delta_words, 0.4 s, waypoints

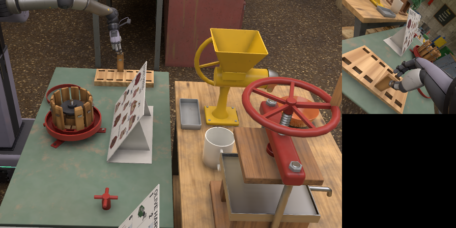R -210 1069 1948, 19 98 1, 5 0 -100, 20, tips 13 23 105, 20 55 106, 5 56 105, -8 34 55. Base. Camera 1225, 4 60 80, 100 -6 0

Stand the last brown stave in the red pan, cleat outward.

R down 20 tipaway 0 close 3t500502500i500499500m500499500r500500500 B500500500
